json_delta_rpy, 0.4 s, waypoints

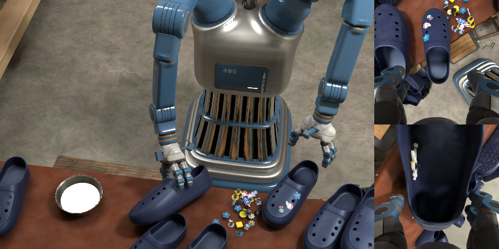R 598 -167 87, 67 27 -69, 48 56 68, 106, tips 0 -65 116, 15 63 118, -15 63 118. L 488 244 176, 31 -15 -94, -50 -86 -3, 103, tips 0 64 116, 15 -62 118, -16 -62 118. Camera 1666 46 1613, -65 -10 -76, -15 99 -1

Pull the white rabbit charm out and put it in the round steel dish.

{"right": {"position": {"x": 7.9, "y": 3.6, "z": -7.3}, "rotation": {"roll": 0.0, "pitch": -0.1, "yaw": -0.1}, "grip": 0.83, "thumb": {"thumb_x": 0.0, "thumb_y": 5.2, "thumb_z": -1.0}, "index": {"index_x": 0.0, "index_y": -3.9, "index_z": -1.0}, "middle": {"middle_x": 0.0, "middle_y": -6.4, "middle_z": -0.5}}, "left": {"position": {"x": -0.1, "y": 0.0, "z": 0.1}, "thumb": {"thumb_x": 0.0, "thumb_y": 0.3, "thumb_z": -0.1}, "index": {"index_x": 0.0, "index_y": -0.8, "index_z": -0.1}, "middle": {"middle_x": 0.0, "middle_y": 0.2, "middle_z": -0.1}}}
